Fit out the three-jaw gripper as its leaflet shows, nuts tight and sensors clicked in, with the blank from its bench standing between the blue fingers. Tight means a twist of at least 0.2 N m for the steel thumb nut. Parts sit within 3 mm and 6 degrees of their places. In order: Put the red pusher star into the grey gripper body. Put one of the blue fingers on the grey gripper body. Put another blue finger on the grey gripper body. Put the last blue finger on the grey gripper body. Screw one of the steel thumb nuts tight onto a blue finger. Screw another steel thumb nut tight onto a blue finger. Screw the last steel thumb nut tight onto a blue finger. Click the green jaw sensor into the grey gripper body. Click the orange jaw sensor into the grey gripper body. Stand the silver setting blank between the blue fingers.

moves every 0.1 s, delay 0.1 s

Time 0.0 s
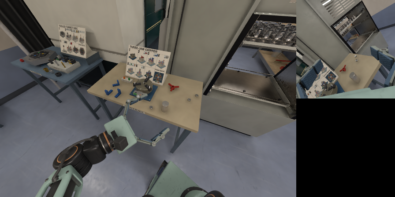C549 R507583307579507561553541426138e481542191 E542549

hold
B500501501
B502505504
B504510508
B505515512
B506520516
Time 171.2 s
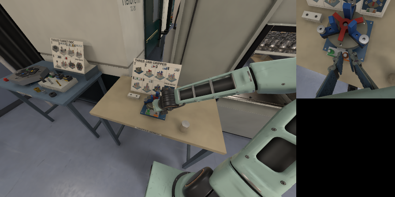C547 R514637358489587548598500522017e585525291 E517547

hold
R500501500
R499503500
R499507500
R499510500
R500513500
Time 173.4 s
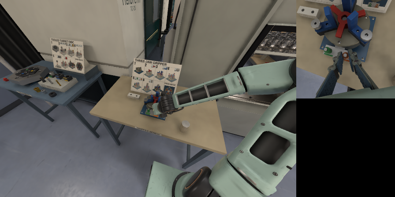C547 R514644358490587548598500522017e585529297 E517547

hold
R501498499
hold
hold
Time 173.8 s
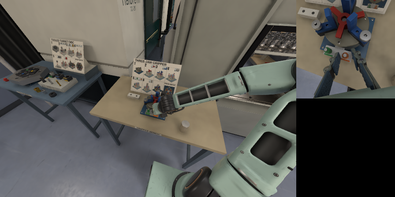C547 R514644358490587549598500522035e585529296 E517547

hold
R500497499
R500491496
R503484492
R507477488499498500500
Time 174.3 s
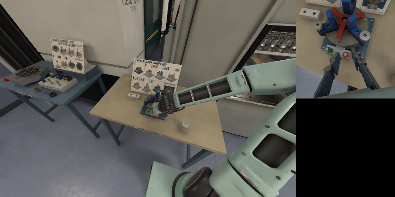C547 R514641357489587549598500522035e585527294 E517547

R517476484499494500500e517489456
R529484480498490500500e536505450
R541492478497486500500e551522445
R550497475497482499500e561541440
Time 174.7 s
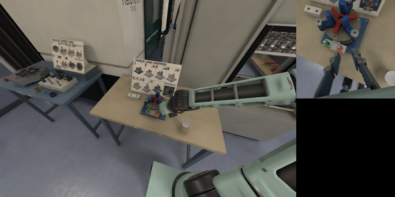C547 R524632349485588545595500532035e592523276 E517547

R556500474498480499500e561556435
R558502473497479499500e550564435
R556504473497479498500e534562441
R549506476497481498500e521551452
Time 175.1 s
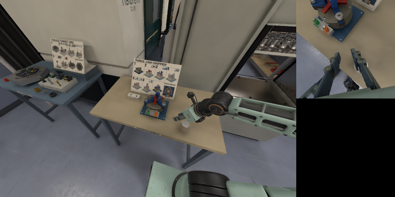C547 R549632338474590536581500559035e617546248 E517547

R539508480498485498500
R524509488498491499500
R512508494498495499500
R505505498
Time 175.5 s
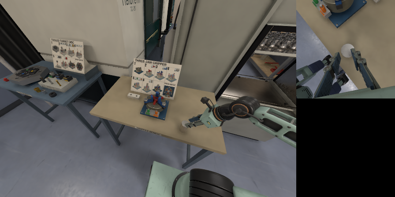C547 R563635331469590530569500573035e623563232 E517547

hold
hold
hold
R499507503500500500536
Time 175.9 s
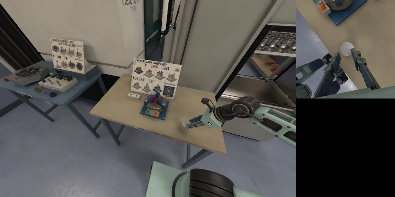C547 R564636331469591528567500574035e623564232 E517547

R499515506
R496524509
R493529510
R493525508
